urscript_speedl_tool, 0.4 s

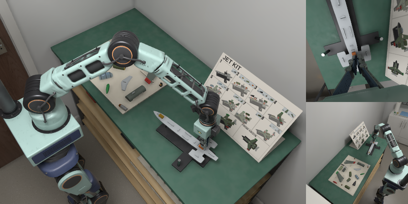R 225 1106 614, 9 100 -1, 67 -5 74, 3. Base. Camera 1203, 0 80 60, 100 0 0

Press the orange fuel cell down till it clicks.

speedl(in_tool([0.002, -0.004, 0.048, 0.00, 0.00, 0.00]), a=5)
rq_move(255)
set_base([0.000, 0.000, 0.000])
